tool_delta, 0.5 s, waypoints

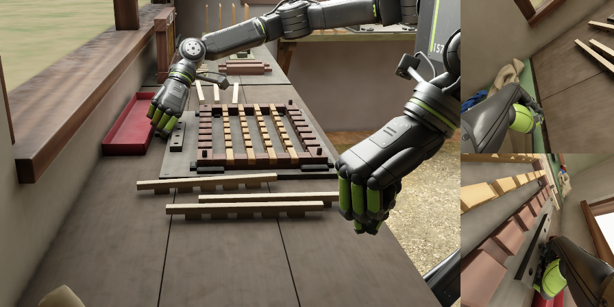R -170 391 1126, -45 89 -1, 2 0 -100, 0, tips 17 34 106, 19 55 107, 6 44 64, -10 42 57, -22 41 52. L 159 293 522, 1 100 1, 98 -1 21, 0, tips 14 -38 123, 19 -49 125, 6 -44 68, -10 -41 60, -21 -40 55. Base. Camera 378, 0 36 93, 100 1 0

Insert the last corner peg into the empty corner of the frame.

R496499492500500500499t500502499i500498499m500500502r500499501l501499501 L500500500t501497499i500498500m500500500r500500500l500500500 B500500500
